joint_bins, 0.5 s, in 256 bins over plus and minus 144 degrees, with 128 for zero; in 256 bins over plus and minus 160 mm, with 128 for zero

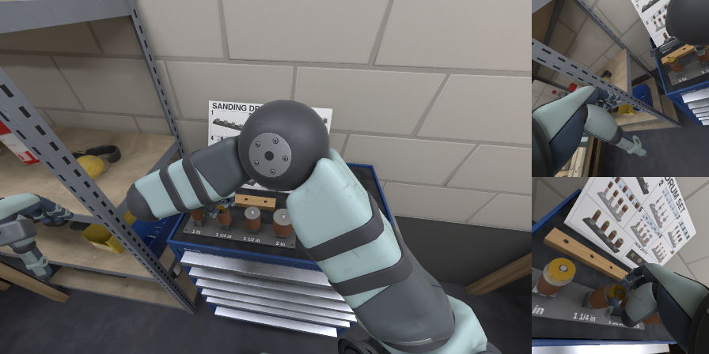R joints 136 -15 47 90 74 -28 52, 496 -60 100, -1 0 -100, 54 -84 0, 11, tips 15 23 91, 15 55 92, 6 38 53, -8 36 47. L joints 169 45 60 126 73 -23 -12, 398 199 272, 1 -1 -100, -100 0 -1, 81, tips 13 10 103, 18 -89 104, 3 -89 105, -11 -90 102. Torso joints 770. Base. Camera 130 -32 549, 67 -29 -68, -39 -92 0

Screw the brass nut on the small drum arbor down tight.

129 129 128 130 127 130 127 42 127 121 130 128 135 131 128 128 128 128 127 128 128 128 128 128 128 128 128 255 128 128 128 128 128 128 128 128 128 128 128 128 128 128 128 128
